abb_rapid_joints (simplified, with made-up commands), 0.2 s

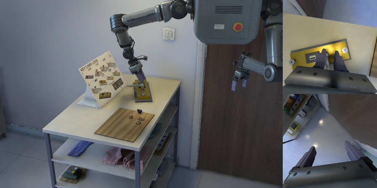R joints -34 6 -20 124 34 -82 127, 235 -176 107, 9 7 -99, 63 -78 1, 94. L joints -11 78 -26 92 -53 13 164, 280 460 126, 1 -44 -90, -96 24 -12, 28. Torso joints 607. Base. Camera -1853 307 1040, 90 7 -43, 7 -100 -1
T_ROB_R: MoveAbsJ [-34.0,6.0,-20.1,123.5,33.8,-81.8,126.7], v10, fine, tool0;
T_ROB_R: g_MoveTo 94.0;
T_ROB_L: MoveAbsJ [-10.8,78.0,-26.2,92.0,-53.1,13.2,163.8], v10, fine, tool0;
T_ROB_L: g_MoveTo 28.0;
Set_torso [606.8];
Set_base [0.0,0.0,0.0];

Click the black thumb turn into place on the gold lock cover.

T_ROB_R: MoveAbsJ [-34.0,6.1,-20.1,123.5,33.9,-81.8,126.7], v10, fine, tool0;
T_ROB_L: MoveAbsJ [-15.5,82.1,-26.4,96.5,-46.8,12.0,158.3], v100, fine, tool0;
Set_base [0.0,-0.1,0.0];
